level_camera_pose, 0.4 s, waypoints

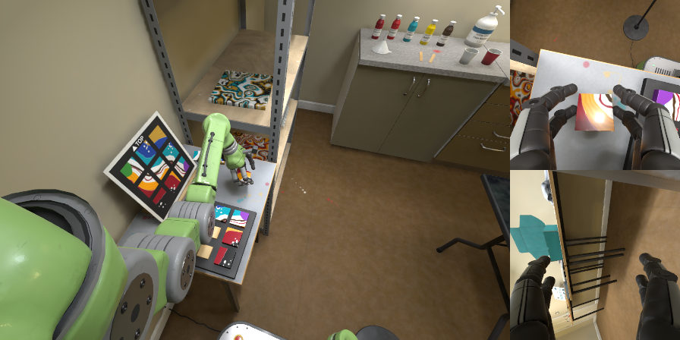R 229 911 -211, -7 36 -93, 3 93 36, 126, tips 18 -74 147, 18 74 147, -18 74 147, -18 -74 147. L -29 716 552, 36 93 -2, -9 1 -100, 52, tips 18 34 147, 18 -34 147, -18 -34 146, -18 35 147. Base. Head 20 51. Camera 1651, 0 78 63, 100 0 0
R557728197493536407503593536126t500500500i500500500m500500500r500500500 L493679388536593498491501400052t500500500i500500500m500500500r500500500 B500500500 E500500

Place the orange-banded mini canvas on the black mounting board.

R557728197493536407502593536126 L485678373517597483427500431052m500504500r500497500 E499500
